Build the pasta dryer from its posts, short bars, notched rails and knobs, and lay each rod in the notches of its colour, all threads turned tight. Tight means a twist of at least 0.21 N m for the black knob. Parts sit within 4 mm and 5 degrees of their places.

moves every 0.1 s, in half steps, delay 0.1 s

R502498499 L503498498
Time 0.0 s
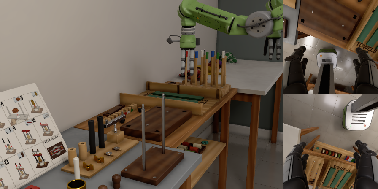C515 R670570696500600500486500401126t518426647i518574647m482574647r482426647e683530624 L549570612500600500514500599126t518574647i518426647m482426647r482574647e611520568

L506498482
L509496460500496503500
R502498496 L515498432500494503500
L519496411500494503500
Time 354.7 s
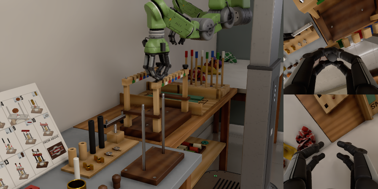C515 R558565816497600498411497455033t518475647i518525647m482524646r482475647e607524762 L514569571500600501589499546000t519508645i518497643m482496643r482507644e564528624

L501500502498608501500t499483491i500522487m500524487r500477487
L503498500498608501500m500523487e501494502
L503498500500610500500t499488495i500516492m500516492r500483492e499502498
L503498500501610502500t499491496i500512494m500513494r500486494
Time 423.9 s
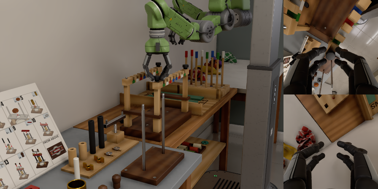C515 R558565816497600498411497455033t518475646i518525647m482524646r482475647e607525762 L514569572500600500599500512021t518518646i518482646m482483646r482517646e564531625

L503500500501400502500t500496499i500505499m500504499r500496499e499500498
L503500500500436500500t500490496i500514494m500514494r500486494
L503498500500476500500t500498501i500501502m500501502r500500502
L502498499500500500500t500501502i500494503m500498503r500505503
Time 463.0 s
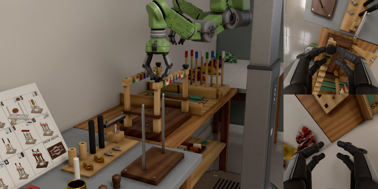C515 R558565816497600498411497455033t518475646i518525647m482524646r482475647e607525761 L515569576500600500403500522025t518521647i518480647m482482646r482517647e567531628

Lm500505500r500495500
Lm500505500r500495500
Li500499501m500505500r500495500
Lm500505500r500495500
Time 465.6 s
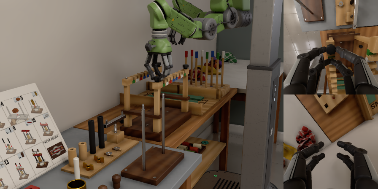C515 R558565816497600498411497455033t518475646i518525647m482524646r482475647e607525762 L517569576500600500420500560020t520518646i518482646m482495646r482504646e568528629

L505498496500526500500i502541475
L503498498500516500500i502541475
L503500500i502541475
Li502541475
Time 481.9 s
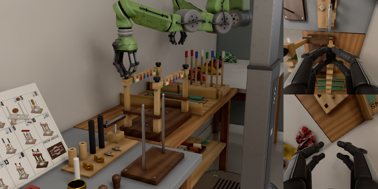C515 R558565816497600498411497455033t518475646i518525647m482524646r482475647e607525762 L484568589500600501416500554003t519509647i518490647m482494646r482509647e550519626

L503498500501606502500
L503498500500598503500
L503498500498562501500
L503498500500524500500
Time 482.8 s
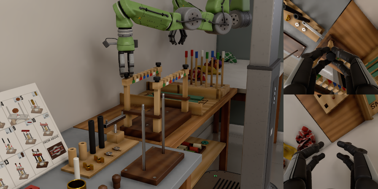C515 R558565816497600498411497455033t518475646i518525647m482524646r482475647e607526762 L484569589500600501485499599003t519509647i518490647m482494646r482509647e550517626

L503498500500482500500t499511500i500490500m500487501r500511500
L503498500500448500500t500509500i500491500m500489500
L503500500500414500500m500494500
L503500500500398500500
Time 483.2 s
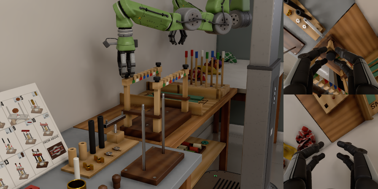C515 R558565816497600498411497455033t518475646i518525647m482524646r482475647e607526762 L484568589500600501468499595021t518519647i518482647m482482647r482518647e550518626

L503498500499394498500
L502498499500394497500
L502498499502394499500
L503500500500394500500
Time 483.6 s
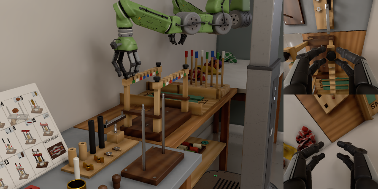C515 R558565816497600498411497455033t518475646i518525647m482524646r482475647e607526762 L484568589500600501412500547025t518521647i518480647m482480647r482520647e549522626

L503500500500394500500
L503498500499394498500
L503498500500394497500
L503498500502394499500e498504501
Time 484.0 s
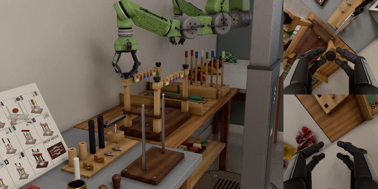C515 R558565816497600498411497455033t518475646i518525647m482524646r482475647e607526762 L484569589500600501404500472025t518521647i518480647m482480647r482520647e548527625

L503498500500394500500
L503498500499396498500e499502498
L503500500499394498500e497500500
L503498500500394500500e499496498
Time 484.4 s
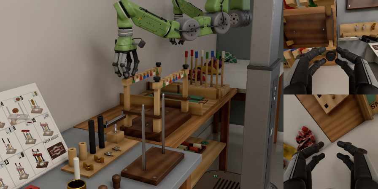C515 R558565816497600498411497455033t518475647i518525647m482524646r482475647e607525762 L484568589500600501451501413025t518521647i518480647m482480647r482520647e548528625

L503498500500394500500e499498498
L503498500502394499500e499498498
L503498500502394499500e498500497
L502498499500394500500e499500498
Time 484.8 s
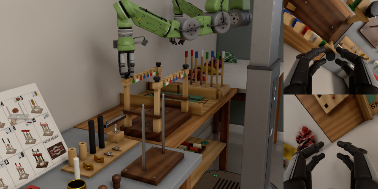C515 R558565816497600498411497455033t518475647i518525647m482524646r482475647e607525762 L484568589500600501526501404025t518521647i518480647m482480647r482520647e548527625

L502498499500394500500e499502498
L503498500500394500500e499500498
L503498500499394498500t500497500i500502500m500502500r500498500e499500498
L503498500502394499500t500496499i500506498m500506498r500494498e499498498
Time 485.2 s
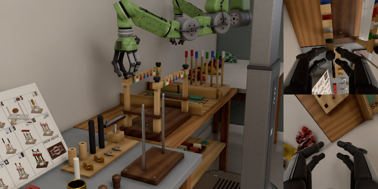C515 R558565816497600498411497455033t518475646i518525647m482524646r482475647e607525762 L484568589500600501586501449025t518521647i518480647m482480647r482520647e548528625

L503500500502394499500t500498500i500502500m500502500r500497500e499500498
L503498500500394500500t500497499i500504499m500504499r500496499e500500500
L503498500499402498500t500491497i500513496m500513496r500487496e500498500
L503498500500438500500t500496501i500503501m500503501r500497501
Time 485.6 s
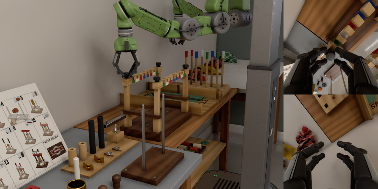C515 R558565816497600498411497455033t518475647i518525647m482524646r482475647e607525762 L484569589500600501597499524019t518517646i518483646m482483646r482516646e548528625

Li500501502m500502502r500498502
L503498500500500500500t500499502i500494502m500500502r500500502
L503498500500512500500t500495499i500507498m500507498r500493498
L503498500500550500500t500484492i500523489m500521489r500478489
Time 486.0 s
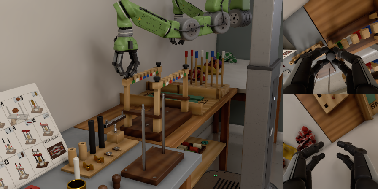C515 R558565816497600498411497455033t518475646i518525647m482524646r482475647e607525762 L484568589500600501587499549010t518513647i518487647m482489647r482511647e548528625

L503498500500590503500t500499500i500502500m500501500r500499500
L503498500500610503500t500494497i500506497m500509496r500491496
L503498500498614501500t500489495i500515492m500518491r500482491
L503498500500616500500i500515492m500517491r500482491
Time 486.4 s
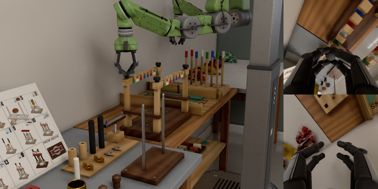C515 R558565816497600498411497455033t518475646i518525647m482524646r482475647e607525762 L484568589500600501600500497000t519507645i518492645m482494645r482507645e549525625

L503498500500614500500t499492497i500511495m500513494r500486494
L503498500501614502500t499495498i500508496m500510495r500489495
L503498500500614503500t499497499i500506498m500508497r500492497
L503498500500614503500t500498500i500504499m500506498r500494498
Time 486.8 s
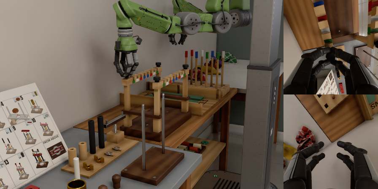C515 R558565816497600498411497455033t518475647i518525647m482524646r482475647e607525762 L484569589500600501565501424000t519505645i518493644m482494645r482506645e549521626

L503498500498614501500t500499500i500502500m500504499r500496499e497496500
L503500500500614500500t499500500i500501500m500502499r500497499
Re498498501 L503500500500614500500t499501500i500501500m500501499r500498499e497504500
L502500499501614502500t499502500i500501500r500499499e497506500
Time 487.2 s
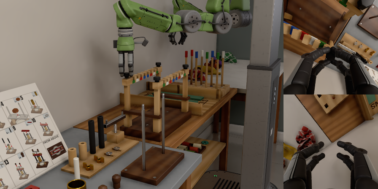C515 R558565816497600498411497455033t518475646i518525647m482524646r482475647e607525762 L484568589500600501487501401000t519506645i518492645m482494646r482507646e550519626

L502500499500616503500t500502501i500500501m500500499r500500499
L503500500500614503500i500499500m500499500r500501500
L503500500498614501500m500501500r500499500
L503500500500614500500t499499500i500501500m500502500r500497500
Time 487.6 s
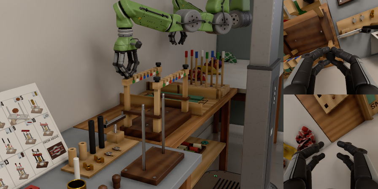C515 R558565816497600498411497455033t518475647i518525647m482524646r482475647e607525762 L484569589500600501418501443001t519507646i518491646m482493645r482508646e550518626

L503498500500614500500i500501500
L502500499501614502500
L502500499500614503500i500500499m500501500
L503498500500614503500t500501500i500499500m500499500r500500499
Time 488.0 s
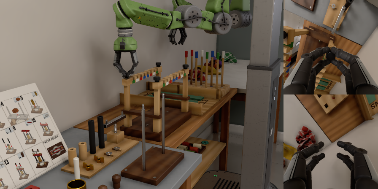C515 R558565816497600498411497455033t518475647i518525647m482524646r482475647e607525762 L484569589501600501402500522000t519507646i518490646m482494646r482508646e550514626

L503500500500614503500t500502500
L502500499501614502500t500501500m500500501r500498499
L503498498500606500500r500498500
L503498500498568501500t500498500i500503499m500503499r500495499
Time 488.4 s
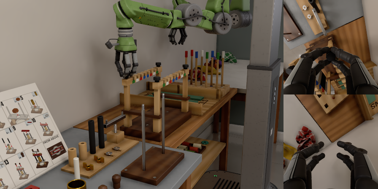C515 R558565816497600498411497455033t518475647i518525647m482524646r482475647e607525762 L484569589500600501451499587002t519508646i518490646m482493646r482508646e550513626

Lt499499500m500501499r500497499
L503498500500504500500i500502499m500501499r500497499
Lt499501500i500501500m500499500r500499499
hold
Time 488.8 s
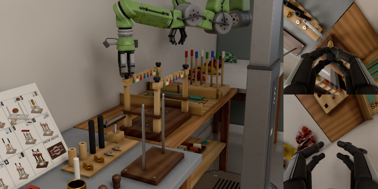C515 R558565816497600498411497455033t518475647i518525647m482524646r482475647e607525762 L484569589500600501479499598000t519507646i518490646m482493646r482508646e551513627

Lt500501500i500500501m500499500r500500499
Re498498501 Lt500504500i500497500m500496500r500503500e499510498
Lt500509501i500493501m500491501r500508501
L503500500500494500500t500512501i500490500m500488501r500511501
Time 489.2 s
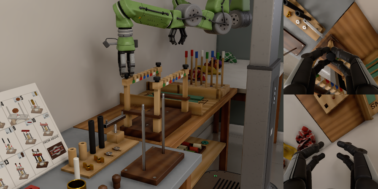C515 R558565816497600498411497455033t518475646i518525647m482524646r482475647e607525762 L484569589500600501478499598003t519508646i518490646m482492646r482509646e550514627

L503498500500480500500t500510501m500490501r500510501
L503500500500446500500t500505500i500495500r500506500
L503498500500410500500
L503498500500390500500
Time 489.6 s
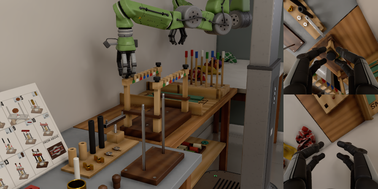C515 R558565816497600498411497455033t518475646i518525647m482524646r482475647e607525761 L484569589500600501461499592024t519521647i518481646m482481647r482520647e550515626

L503498500500388500500
L502500499502388499500
L502500499502388499500
L502498499499386498500
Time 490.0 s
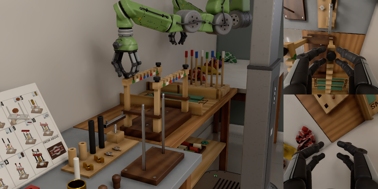C515 R558565816497600498411497455033t518475646i518525647m482524646r482475647e607525761 L484569589500600501406500535025t519521647i518480647m482480647r482521647e550520626

L503498500499386498500
L501498502500386500500
L503498500500388500500
L503500500502388499500
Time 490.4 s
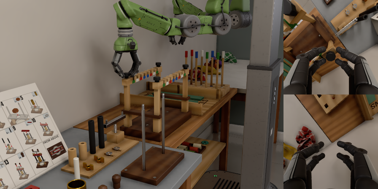C515 R558565816497600498411497455033t518475647i518525647m482524646r482475647e607525762 L484569589500600501411500455025t519521647i518480647m482480647r482521647e549525625

L503500500502388499500e496510498
L503498500500386497500e497500500
L503498500500386497500e500498500
L503498500500386500500e500500500
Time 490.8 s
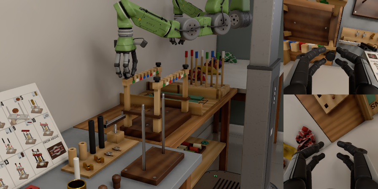C515 R558565816497600498411497455033t518475647i518525647m482524646r482475647e607525761 L484569589500600501473501404025t519521647i518480647m482480647r482521647e548527625

L503498500500388500500e500500500
L503498500500388500500e500500500
L502498499502386499500
L502500499502388499500e496502498
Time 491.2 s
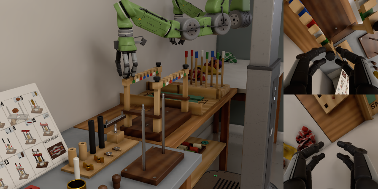C515 R558565816497600498411497455033t518475646i518525647m482524646r482475647e607525761 L484569589500600501552501415025t519521647i518480647m482480647r482521647e548527625

L502500499499388498500t500497500i500502500m500502500r500497500e497498500
L503498500499388498500t500496499i500505498m500506498r500494498e500498500
L504498502500386500500t500498500i500502500m500503500r500498500e499502498
L503498500500386500500t500497499i500504499m500504499r500496499e499500498
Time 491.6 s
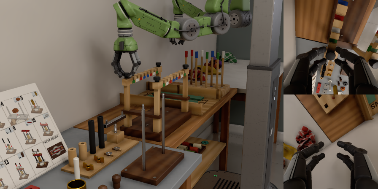C515 R558565816497600498411497455033t518475647i518525647m482524646r482475647e607525761 L484569589500600501598500480021t519518646i518482646m482482646r482518646e548528625

L503500500502394499500t500491497i500513496m500513496r500487496e499500498
L503498500500432500500t500496501i500503501m500503501r500497501
Li500501502m500502502r500498502
L503498500500500500500t500499502i500495502m500500502r500500502
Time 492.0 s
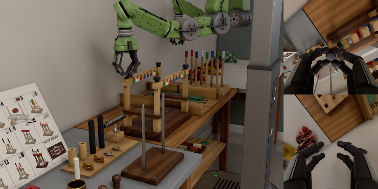C515 R558565816497600498411497455033t518475646i518525647m482524646r482475647e607525761 L484569589500600501588499548006t519512645i518490644m482491645r482510644e548528625

L503498500500514500500t500494498i500508497m500508497r500492497
L503498500501550502500t500484492i500523489m500523488r500478488
L503498500501590502500t500499500i500501500m500501500r500500501
L503498500498610501500t499495498i500506498m500508497r500492497
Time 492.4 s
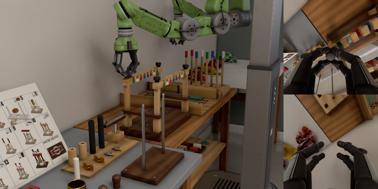C515 R558565816497600498411497455033t518475647i518525647m482524646r482475647e607525761 L484569589500600501594499535000t519507645i518493644m482494645r482506644e548528625

L503498500498614501500t499489495i500515492m500517491r500482491
L503500500501616502500t499488494m500518490r500480490
L502500499501616502500t500492496i500512494m500514493r500485493
L502498499498614501500t500494497i500509496m500510495r500488495
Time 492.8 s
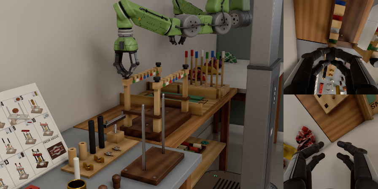C515 R558565816497600498411497455033t518475647i518525647m482524646r482475647e607525761 L484569589500600501590500456000t519505644i518494644m482495645r482506645e549524626

L503498500498612501500t500496499i500506498m500508497r500491497
L503498500500614500500t499497499i500505498m500506497r500492497e501490502
L503498500501614502500t499498499i500504499m500505498r500494497
L503500500501614502500t499499500i500502500m500503499r500496499e500498500
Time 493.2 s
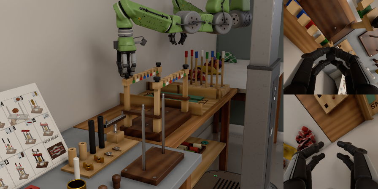C515 R558565816497600498411497455033t518475647i518525647m482524646r482475647e607525761 L484569589500600501538501407000t519505645i518493644m482495645r482506645e549520626

L503500500498614501500t499500500i500501500m500502499r500497499e498502501
L503500500498614501500t500501501i500500501m500501500r500499500e498504501
L503500500501614502500i500499500m500499500e500502500
L502500499501614502500t500502501r500499500e500502500
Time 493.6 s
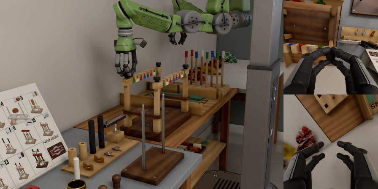C515 R558565816497600498411497455033t518475646i518525647m482524646r482475647e607525761 L484569589500600501448501415000t519506645i518492645m482494645r482507646e550520626

L502500499498614501500i500499500m500499500r500500499e500502500
L503500500498614501500i500499501r500501500e501502502
L503500500501614502500m500499501e500502500
L503500500501616502500i500499501e500502500
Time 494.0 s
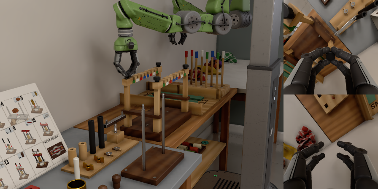C515 R558565816497600498411497455033t518475646i518525647m482524646r482475647e607525761 L484569589500600501402500481001t519507646i518491645m482493645r482508646e550520626

L502500499500616503500m500501501r500498500e500500500
L502500499498614501500e500500500
L503498500498614501500e500500500
L503498500501614502500t499501500m500498500r500499500e500500500
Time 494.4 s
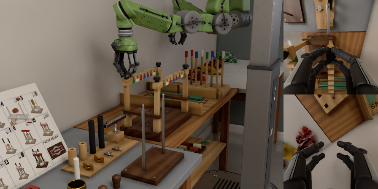C515 R558565816497600498411497455033t518475647i518525647m482524646r482475647e607525761 L484569589500600501420500560002t519508646i518489646m482494646r482509646e550520626

L502500499501608502500t499500500m500499500r500498500
L502500499500568500500
L503498500498526501500t500501500m500498500r500500499
Lt499500500m500501500r500499499
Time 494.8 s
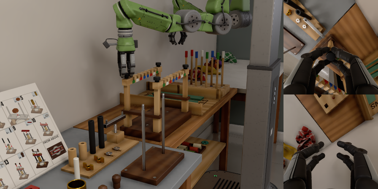C515 R558565816497600498411497455033t518475646i518525647m482524646r482475647e607525761 L484569589500600501478499597002t519508646i518489646m482493646r482508647e550519626

Lm500501500
Lr500499500
Lt500503500i500498500m500497500r500502500
L503498500500498500500t500508500i500493500m500491500r500508500
L503498500500492500500t500512500i500491500m500487500r500511500
